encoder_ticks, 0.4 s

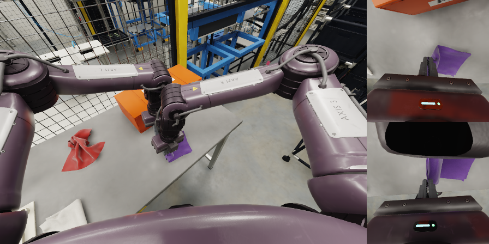R joints 97 15 -106 108 -64 3 154, 380 41 95, -2 18 -98, 47 -86 -17, 4. L joints 100 13 -113 83 -81 17 -1, 479 77 98, -14 12 -98, 36 -92 -16, 3. Torso joints 769. Base. Head -6 53. Camera 131 -7 622, 60 -6 -80, -10 -100 0
3153,2224,844,3277,1317,2079,3799,4,3188,2194,764,2989,1132,2247,2037,3,769,0,0,2048,1984,2647

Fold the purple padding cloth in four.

3135,2278,830,3288,1334,2059,3793,0,3178,2107,752,2893,1127,2263,1994,0,769,0,0,2048,1984,2647
